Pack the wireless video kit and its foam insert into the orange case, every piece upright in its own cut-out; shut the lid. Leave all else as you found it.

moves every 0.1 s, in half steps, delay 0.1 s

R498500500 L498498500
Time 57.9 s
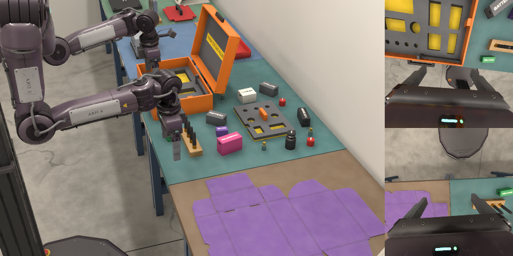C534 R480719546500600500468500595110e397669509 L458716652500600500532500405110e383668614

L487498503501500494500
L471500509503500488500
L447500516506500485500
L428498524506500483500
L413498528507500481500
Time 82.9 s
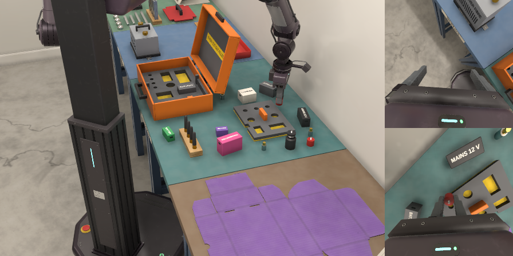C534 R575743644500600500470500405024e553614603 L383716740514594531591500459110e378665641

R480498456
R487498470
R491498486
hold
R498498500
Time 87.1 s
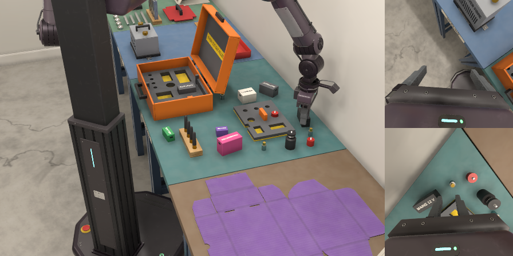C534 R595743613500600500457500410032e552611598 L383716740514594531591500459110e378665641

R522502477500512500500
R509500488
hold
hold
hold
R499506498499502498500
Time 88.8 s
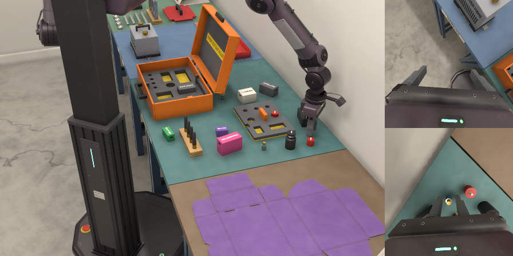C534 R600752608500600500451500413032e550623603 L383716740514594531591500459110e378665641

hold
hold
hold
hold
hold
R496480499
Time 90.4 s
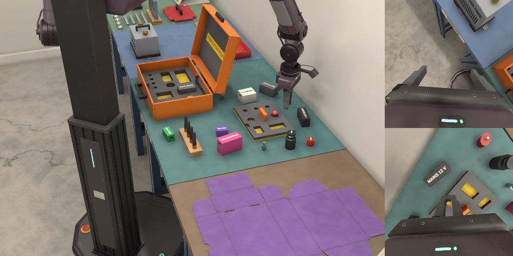C534 R578738637500600499451500413014e553608599 L383716740514594531591500459110e378665641

R441502572
R451510560
R462516548
R477520527
R490520508
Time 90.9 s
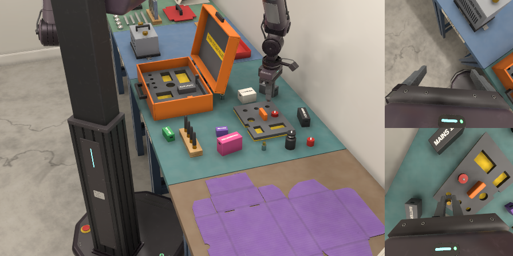C534 R567741651500600499451500413014e553614604 L383716740514594531591500459110e377665641

R496512499
hold
hold
hold
hold
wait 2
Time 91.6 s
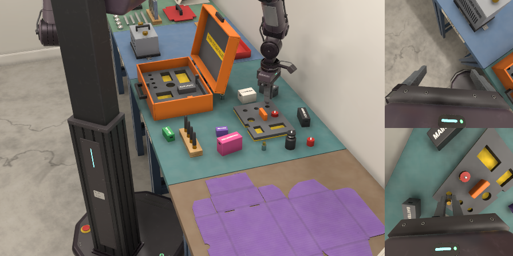C534 R566743652500600500451500413014e553616606 L383716740514594531591500459110e377665641

R500506498
R501516496502498499500
R499522496
R499524498500500500500
R498522500
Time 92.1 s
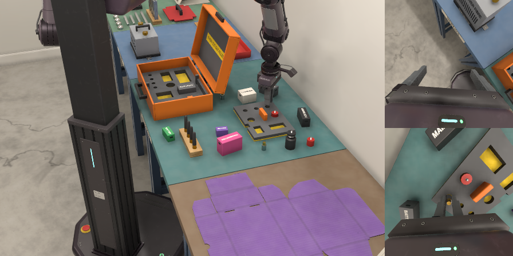C534 R567748651500600500451500413014e552619607 L383716740514594531591500459110e377665641

R498516500
hold
R499502498
hold
hold
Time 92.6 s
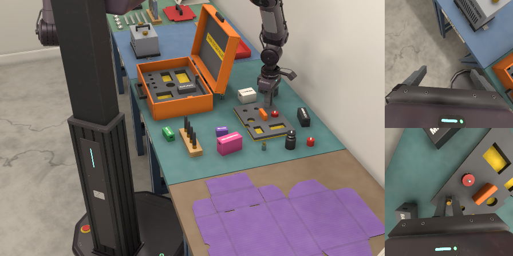C534 R567750652500600500451500413014e552621608 L383716740514594531591500459110e377665641

R499502498500500500511
hold
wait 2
R496498499
hold
hold
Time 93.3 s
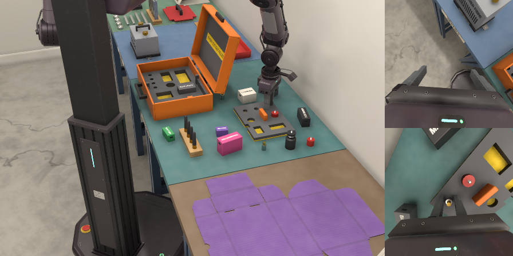C534 R567751651500600500451500413025e552621608 L383716740514594531591500459110e377665641

hold
hold
R498478500500500500507
R499458496
R497446479
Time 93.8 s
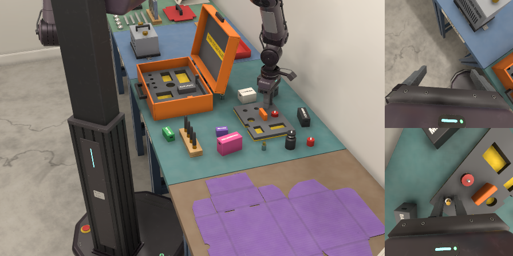C534 R566749651500600500451500413025e552620608 L383716740514594531591500459110e377665641

R490448456
R483468424
R481490401
R479500392
R481502391
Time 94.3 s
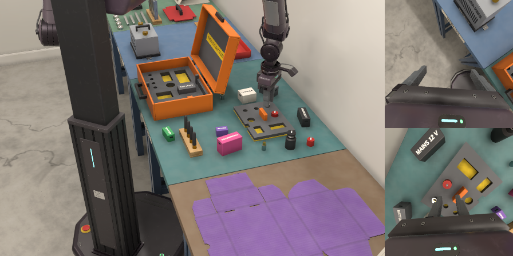C534 R564740636500600500451500413032e553607597 L383716740514594531591500459110e377665641

R481502391
R479500390
R481500392
R480502394
R483504407
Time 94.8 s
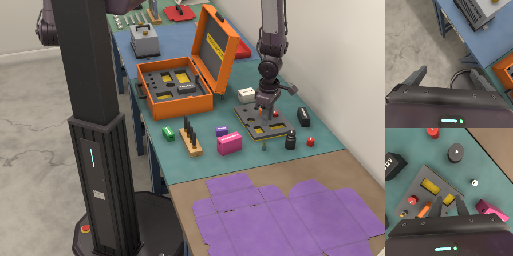C534 R559740603500600500451500413032e551596590 L383716740514594531591500459110e377665641

R485508424
R491514451
R494518474
R494512490
hold
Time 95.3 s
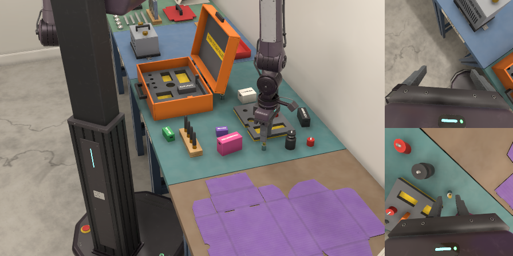C534 R556744589500600500451500413032e551598590 L383716740514594531591500459110e377665641

hold
R496504499
R495510497
R495522497
R499530498
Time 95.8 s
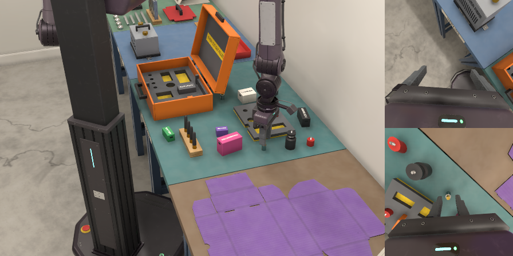C534 R556746588500600500451500413032e551600590 L383716740514594531591500459110e377665641

R498526500
R498518500
R498510500
hold
hold
